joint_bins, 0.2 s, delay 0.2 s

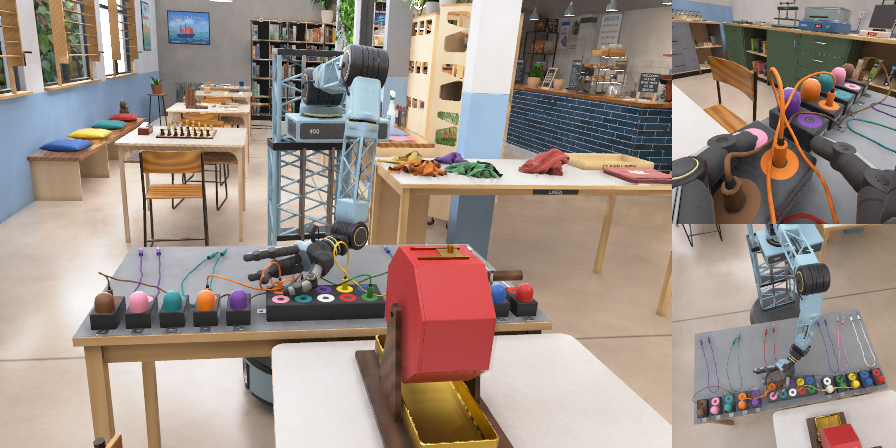R joints 2 75 -6 97 57 -66 86, 793 -307 65, 49 -83 -26, -86 -51 1, 60, tips 0 -43 175, 30 122 159, 0 40 176, -30 118 162. Torso joints 640. Base. Camera 1984 -549 614, -91 29 -31, 30 95 4

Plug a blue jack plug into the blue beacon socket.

123 114 129 143 133 131 123 124 128 127 129 128 128 128 128 128 128 128 128 128 128 128 128 128
